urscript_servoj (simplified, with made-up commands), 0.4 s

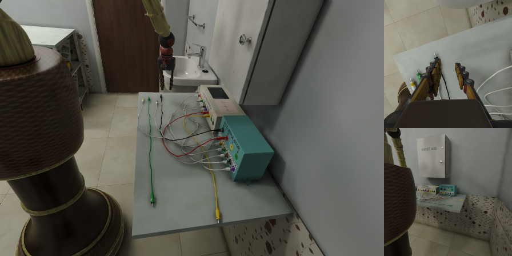R joints -17 49 31 69 12 24 -48, 675 227 85, 9 12 -99, 82 -57 1, 34. Torso joints 381. Base. Camera 207 -769 604, 46 66 -60, 86 -50 11
servoj([-0.3032, 0.8507, 0.5475, 1.2034, 0.2068, 0.4211, -0.8424])
rq_move(188)
set_torso([0.381])
set_base([0.000, 0.000, 0.0000])

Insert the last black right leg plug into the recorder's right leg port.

servoj([-0.3322, 0.8289, 0.5867, 1.2110, 0.2810, 0.4257, -1.1408])
